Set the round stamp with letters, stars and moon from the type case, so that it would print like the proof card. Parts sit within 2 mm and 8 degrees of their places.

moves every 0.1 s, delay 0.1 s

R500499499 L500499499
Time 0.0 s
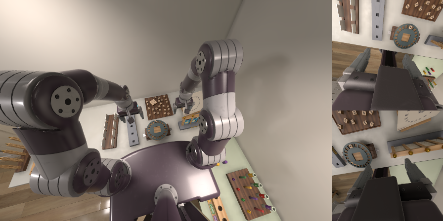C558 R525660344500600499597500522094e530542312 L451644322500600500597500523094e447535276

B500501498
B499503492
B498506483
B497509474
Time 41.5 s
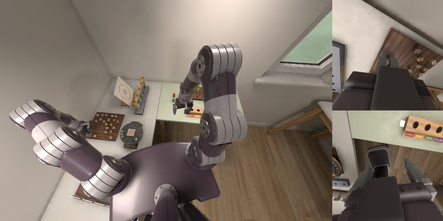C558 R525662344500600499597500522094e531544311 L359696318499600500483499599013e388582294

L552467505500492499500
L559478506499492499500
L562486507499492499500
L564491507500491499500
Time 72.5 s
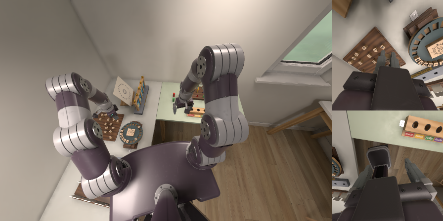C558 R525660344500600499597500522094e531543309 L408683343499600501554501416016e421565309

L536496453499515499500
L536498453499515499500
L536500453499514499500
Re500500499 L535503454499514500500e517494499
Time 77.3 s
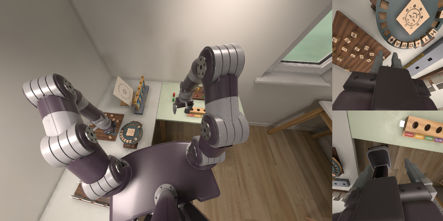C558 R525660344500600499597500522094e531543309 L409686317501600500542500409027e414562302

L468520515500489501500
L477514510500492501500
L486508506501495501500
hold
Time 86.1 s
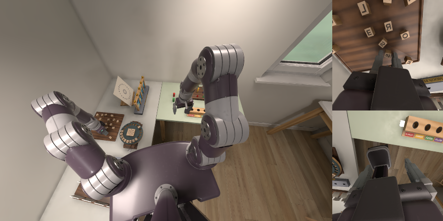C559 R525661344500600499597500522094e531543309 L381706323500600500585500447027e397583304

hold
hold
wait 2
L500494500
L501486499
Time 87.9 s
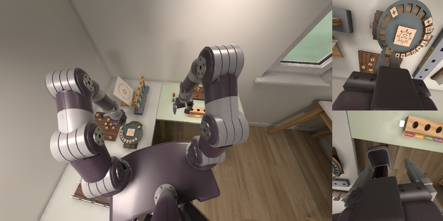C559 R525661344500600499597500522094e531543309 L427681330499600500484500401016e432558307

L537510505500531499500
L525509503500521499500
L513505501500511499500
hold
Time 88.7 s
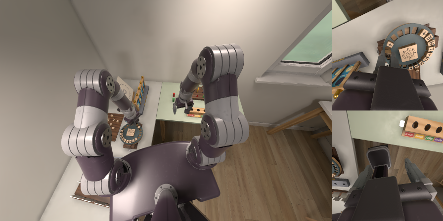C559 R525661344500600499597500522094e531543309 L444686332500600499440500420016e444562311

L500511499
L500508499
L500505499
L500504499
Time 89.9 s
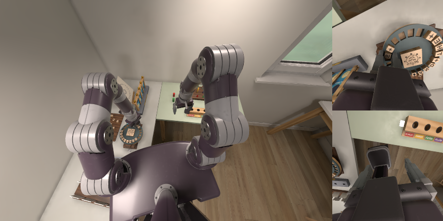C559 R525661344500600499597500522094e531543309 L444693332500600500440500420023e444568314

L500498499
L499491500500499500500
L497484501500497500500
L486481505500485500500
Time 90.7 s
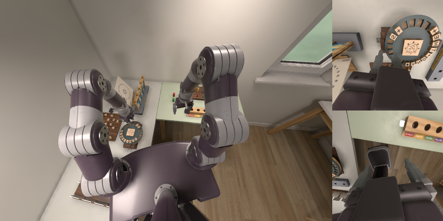C558 R525661344500600499597500522094e531543309 L432684338500600500478500403027e437562311

L460498517500460500500
L461500516500460500500
L461502516500460501500
L461506516500460501500
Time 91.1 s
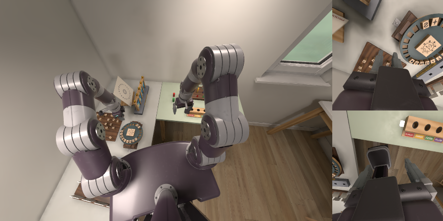C559 R525661344500600499597500522094e531543309 L416684345501600500536500407027e426565311

L461509516500460501500
L462513515500461501500
L464516515500463501500
L465518515501464501500
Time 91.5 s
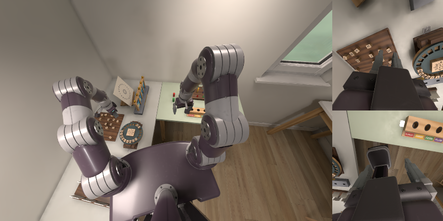C559 R525661344500600499597500522094e531543309 L400689352500600499581499441027e417573314

L467519514501465501500
L474515511501473501500
L482511507501481500500
L491505503501490500500
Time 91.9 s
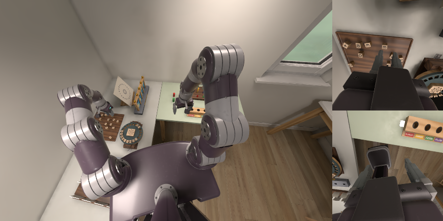C559 R525661344500600499597500522094e531543309 L387696358500600500598500482027e409586316

hold
L501499500500500501500
hold
hold
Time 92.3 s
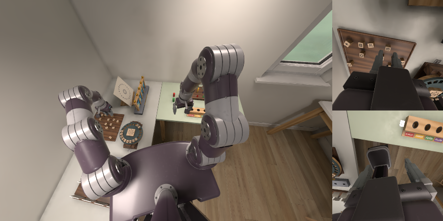C559 R525661344500600499597500522094e531543309 L386697359500600500599500488027e408588316

L500508499500501500500
L500517499
L500520499
L501516500
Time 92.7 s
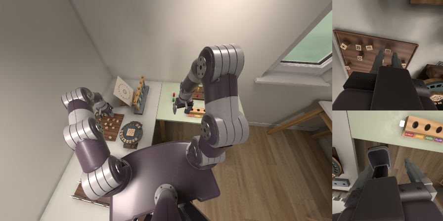C559 R525661344500600499597500522094e531543309 L385702359500600500599500487027e408592317

L501510499
L501504499
hold
L500500499501500500473
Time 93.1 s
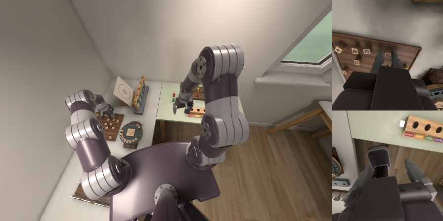C559 R525661344500600499597500522094e531543309 L386706359500600500599500487027e407596318

hold
hold
hold
L501498499
L501492499
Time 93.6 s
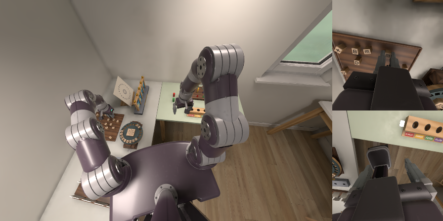C559 R525661344500600499597500522094e531543309 L385706359500600500599500487016e407596317

L502483499500501500500
L506472497500506500500
L513464494499512500500
L521463490499519500500
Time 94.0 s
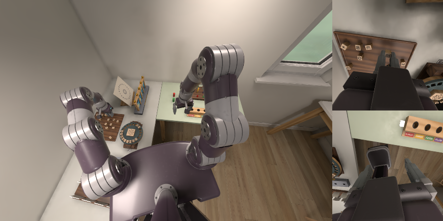C559 R525661344500600499597500522094e531543309 L387698358500600501598500481016e408590316

L528466487499525500500
L533474485499531500500
L536479484500534500500
L539485482500537500500
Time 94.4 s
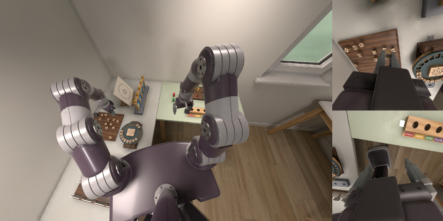C559 R525661344500600499597500522094e531543309 L399685353499600500584501446016e415574313

L541489481499538499500
L542494481499539499500
L542497481499539500500
L542499481499539500500
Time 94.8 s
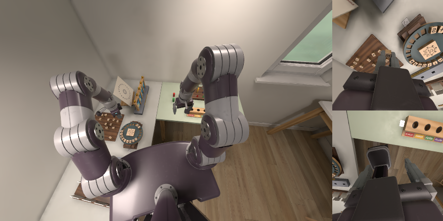C559 R525661344500600499597500522094e531543309 L415681345500600500543501410016e425565310

Re500500499 L541501482500539499500e523491501
L540506482500539499500
L538510482500537499500
L530510486500528499500
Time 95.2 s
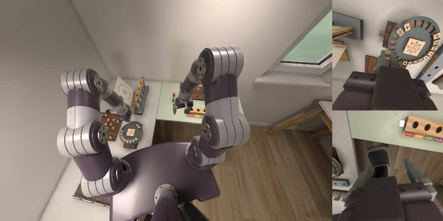C558 R525661344500600499597500522094e531544309 L432684338500600500488500401016e434561310

L519507491500518500500
L509504495500509500500
hold
hold
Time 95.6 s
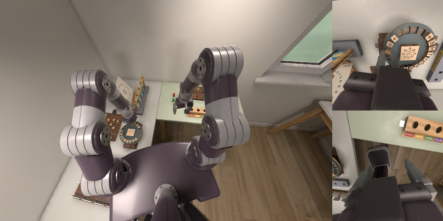C559 R525661344500600499597500522094e531544309 L439686334500600500466500406016e440563311

hold
L501505500500499500500
L501510499
L500511499
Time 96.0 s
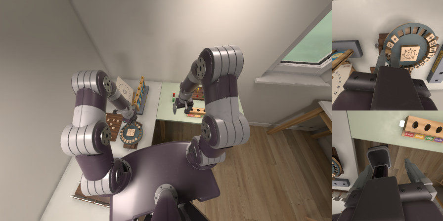C558 R525661344500600499597500522094e531544309 L439688335500600500466500406016e440563312

L500507500
L500505499
L500504499
L500505499
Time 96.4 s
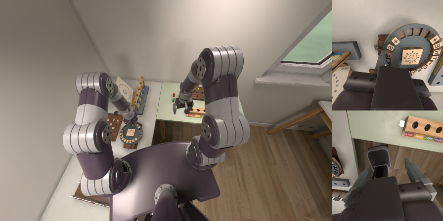C559 R525661344500600499597500522094e531544309 L439691335500600500466500406016e440567314

L500506499
hold
hold
hold
L500500499500500500510
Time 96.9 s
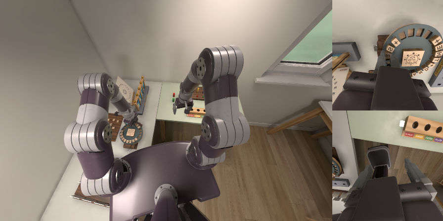C559 R525661344500600499597500522094e531544309 L439693335500600500466500406016e440568315

L500500499500500500507
hold
hold
L500495499
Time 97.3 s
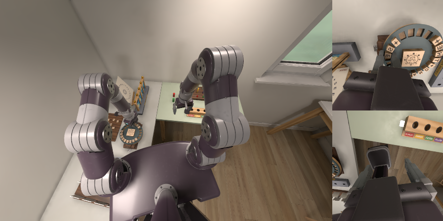C559 R525661344500600499597500522094e531544309 L439693334500600500466500406023e440569315

L499488499500499500500
L495483500500492500500
L488483500500481500500
L482486501500472500504
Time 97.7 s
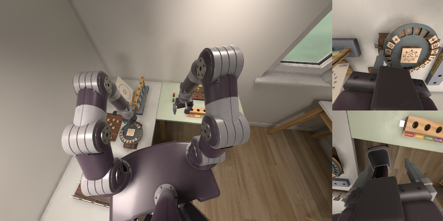C559 R525661344500600499597500522094e531544309 L438688335500600500474500403023e439565313

L478491502500466500500
L476494501500463500500
L475496501500462500500
L475497502500462500500
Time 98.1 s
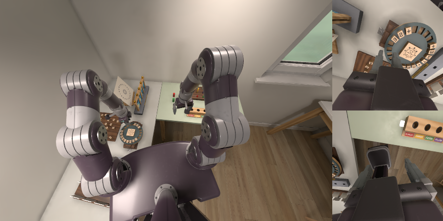C559 R525661344500600499597500522094e531544309 L428685336500600500524500403027e434562310

L475498502500462500500
L476499501500462500500
L476499501500462500500
L476499501500462500500
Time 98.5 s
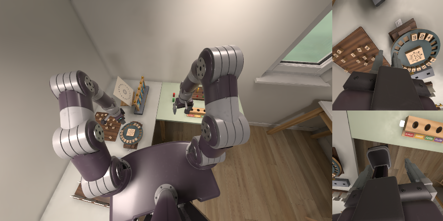C559 R525661344500600499597500522094e531544309 L418685337501600500573500431027e426563309

L475499502500462500500
L476500502500462500500
L476501502500462501500
L476503501499463501500
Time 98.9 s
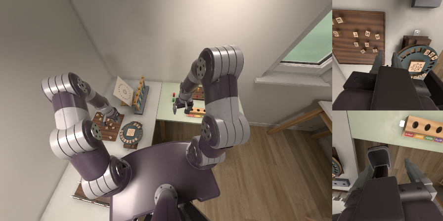C559 R525661344500600499597500522094e531544309 L408685338501600500598499481027e420565308

L476504501500463500500
L476505501500463500500
L477506502500464501500
L478508502500464501500
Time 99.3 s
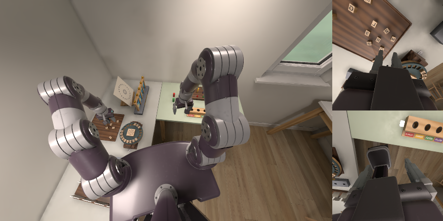C559 R525661344500600499597500522094e531544309 L397687339501600500594499535027e414568308

L479509501501465500500
L479509501501466500500
L478510501500466501500
L478510501500466501500
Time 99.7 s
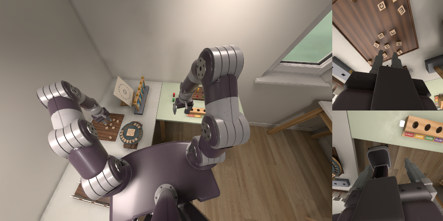C559 R525661344500600499597500522094e531544309 L388691340501600500565499576027e408574308

L479510502500466500500
L480510502500468500500
L482509501500472501500
L487506500501480501500
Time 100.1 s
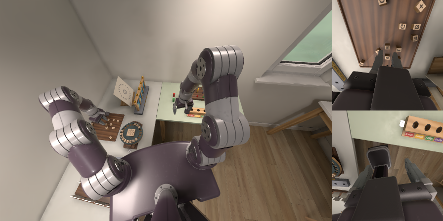C559 R525661344500600499597500522094e531544309 L379696341501600500522500598027e402581308

L495502500501490501500
hold
hold
hold
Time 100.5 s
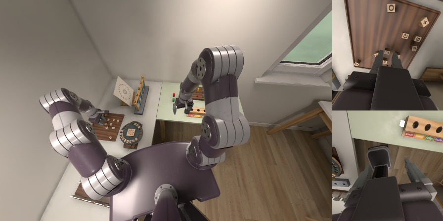C559 R525661344500600499597500522094e531544309 L376697341500600500508500600027e401583308

hold
L500508499
L500517499
L500519499
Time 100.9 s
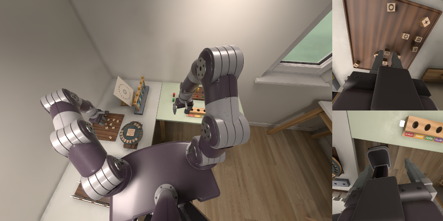C558 R525661344500600499597500522094e531544309 L376700341500600500508500600027e400584309

L501516499500501500500
L501510499
L501505499500500500500
hold
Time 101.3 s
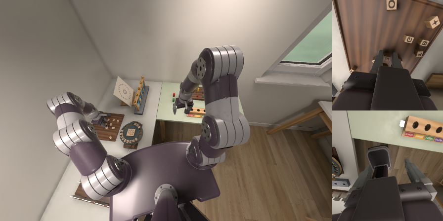C559 R525661344500600499597500522094e531544309 L377706341500600500509500600027e399590310

L501499499500500500473
hold
hold
hold
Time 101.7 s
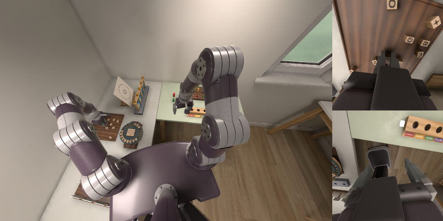C559 R525661344500600499597500522094e531544309 L377706341500600500509500600016e399591310

L500498499
L500492499
L501484499
L504476499500504500500
L508472497500508500500
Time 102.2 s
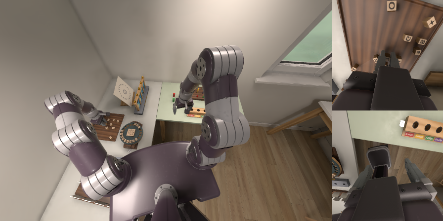C559 R525661344500600499597500522094e531544309 L377702341500600500510500600016e400588309

L513471495500515500500
L518473494499521500500
L522476493499526500500
L524479492499528500500
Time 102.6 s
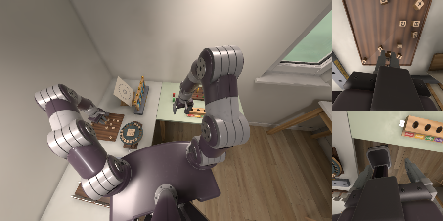C559 R525661344500600499597500522094e531544309 L382691339499600500533500594016e404577307

L526482491500530499500
L527484490500533499500
L529487490499535499500
L529490490499536500500
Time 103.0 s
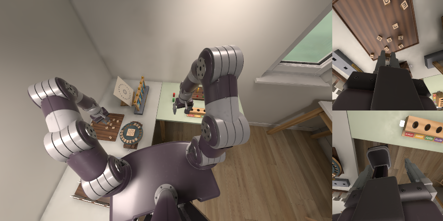C559 R525661344500600499597500522094e531544309 L393684336500600500572500570016e410567305

L530495489500537500500
L531497490500537499500
L531500490500536499500
Re500500499 L530503490500536499500e514495505
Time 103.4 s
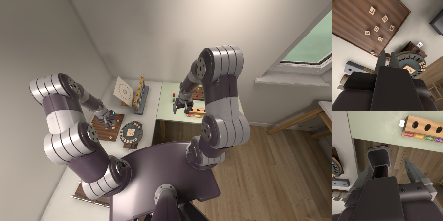C558 R525661344500600499597500522094e531544309 L405682332500600500597500523016e418562304

L529507489500536500500
L528509490500534500500
L523508492500528500500
L517506494500520499500
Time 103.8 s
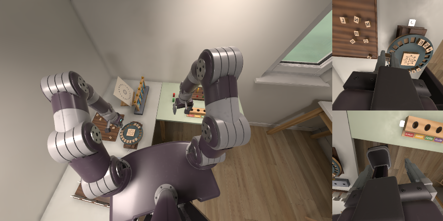C559 R525662344500600499597500522094e531545309 L417685327500600500596500472016e424561306

L509503496500511499500
hold
hold
hold
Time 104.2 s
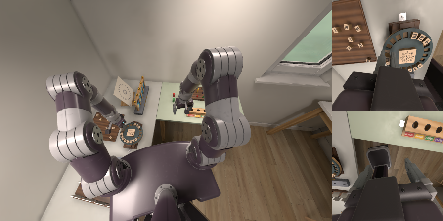C559 R525662344500600499597500522094e531545309 L421687326501600500591499459016e426562307

L500505500
L500511500500499500500
L500511499
L500507499
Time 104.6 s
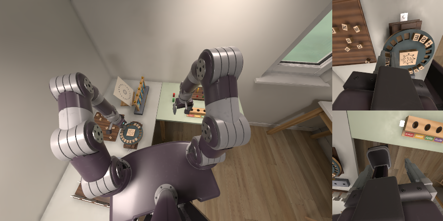C558 R525662344500600499597500522094e531545309 L420690327501600500592499460016e425564309

L500505499
L500504499
L500505499
L500505500
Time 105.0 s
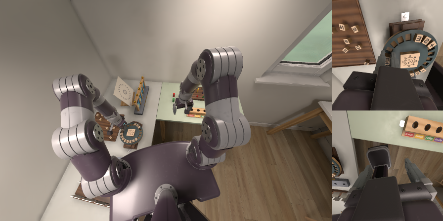C558 R525662344500600499597500522094e531545309 L420692326501600500592499460016e425567310

L500504500
L500501499
hold
hold
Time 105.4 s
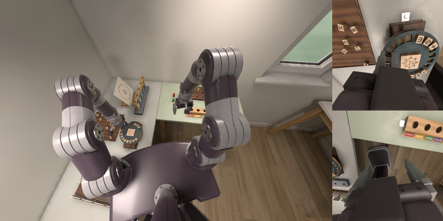C558 R525662344500600499597500522094e531545309 L420694327501600500592499460016e424568311

L500500499500500500510
L500500499500500500507
hold
hold
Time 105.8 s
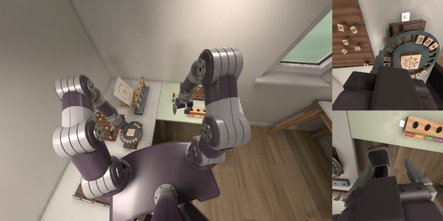C559 R525662344500600499597500522094e531545309 L420694327501600500592499460023e425568311

L500495499
L500488499
L492482494500503500500
L477480488500507500500
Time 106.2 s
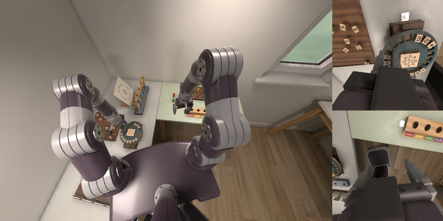C559 R525662344500600499597500522094e531545309 L420691326501600500591499459023e425566309

L466487483500510500504
L463502481500511500500
L464516482500510501500
L467525484500510501500
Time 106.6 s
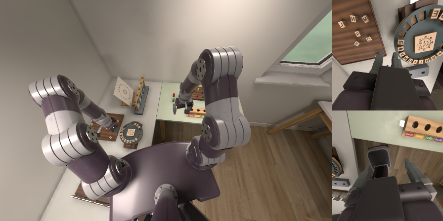C558 R525662344500600499597500522094e531545309 L406688320501600500585499447027e416563303

L473525486500508501500
L480518489500506501500
L487509492500504501500
hold
